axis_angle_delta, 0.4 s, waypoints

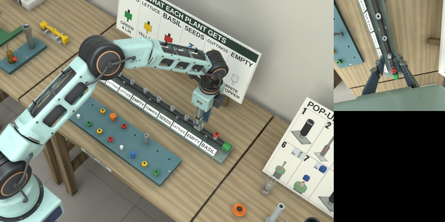R 624 -208 84, -1 0 -100, 100 1 -1, 34. Base. Camera -144 -575 1290, 49 33 -81, 62 -78 6

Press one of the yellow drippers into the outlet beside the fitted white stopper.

position: -6.3 1.8 1.7; rotation: 0.33 0.94 0.02 0.1
base: 0.0 0.0 0.0
